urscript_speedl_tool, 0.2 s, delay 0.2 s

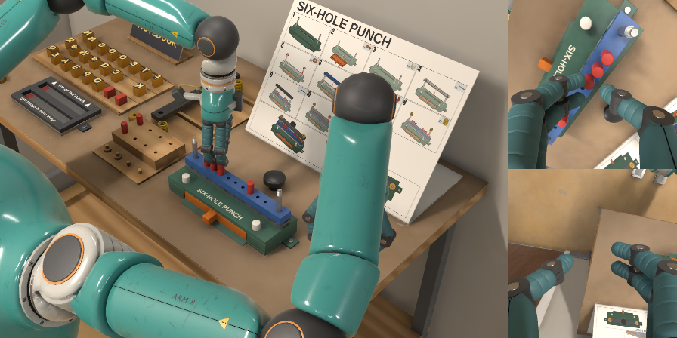R 131 696 682, 0 100 0, -86 0 51, 40, tips 0 -29 146, 12 28 146, -12 28 146. L -56 802 1022, 0 100 -1, 24 1 97, 15, tips 0 16 146, 12 -15 147, -12 -15 147. Base. Camera 909, 0 64 77, 100 -1 0

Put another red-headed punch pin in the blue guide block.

speedl(in_tool([0.000, 0.000, 0.000, 0.00, 0.00, 0.00]), a=5) # right
rq_move(173) # right
set_thumb([0.000, 0.000, 0.000]) # right
set_index([0.000, 0.000, 0.000]) # right
set_middle([0.000, 0.000, 0.000]) # right
speedl(in_tool([-0.001, -0.001, -0.062, -0.02, 0.02, 0.00]), a=5) # left
rq_move(225) # left
set_thumb([0.000, 0.000, 0.000]) # left
set_index([0.000, 0.000, 0.000]) # left
set_middle([0.000, 0.000, 0.000]) # left
set_base([0.000, 0.000, 0.00])
